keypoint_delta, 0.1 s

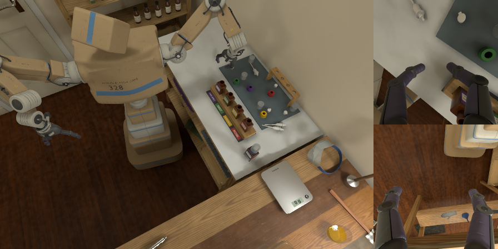R -619 960 380, 0 100 0, 97 0 25, 126, tips 0 -74 146, 0 74 147. L 208 1014 897, -20 93 30, 82 33 -47, 41, tips 0 29 146, 0 -28 147. Base. Camera 1145, -1 90 43, 100 1 0

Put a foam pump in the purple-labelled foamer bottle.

R500500500 L497532526520482561498484530t500500500i500500500 B500500500
